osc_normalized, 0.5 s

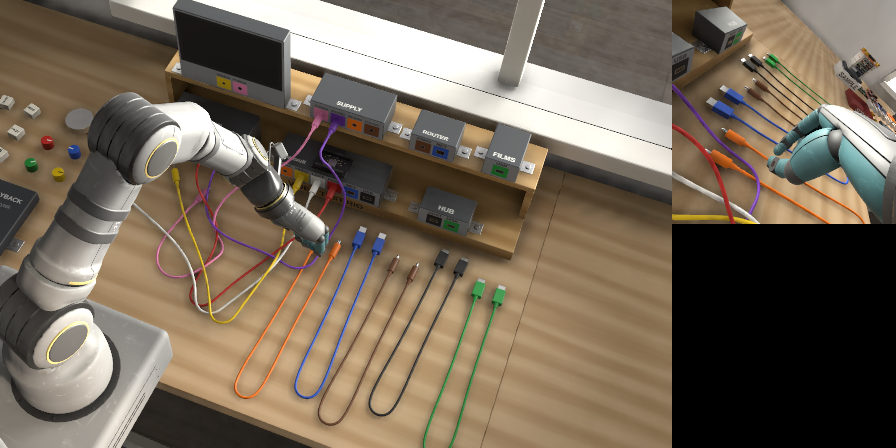R 445 -205 849, 10 -1 -99, -17 -99 0, 0, tips 13 30 103, 14 46 103, 5 37 62. Base. Camera -333 -520 2160, 53 19 -83, 39 -92 4

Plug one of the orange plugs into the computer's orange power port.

[0.086, -0.011, -0.189, -0.001, 0.001, 0.046, 0.82, -0.010, -0.082, 0.022, -0.014, 0.088, 0.028, -0.001, 0.000, 0.008, 0.000, 0.000, 0.000]
